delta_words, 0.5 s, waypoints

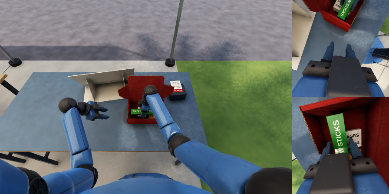R -21 791 451, -20 98 0, -1 -1 100, 55. L -241 694 379, 53 81 25, 33 7 -94, 40. Base. Head 0 54. Camera 1634, 0 81 59, 100 0 0

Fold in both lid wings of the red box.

R right 3 up 43 near 4 cw 1 E501500
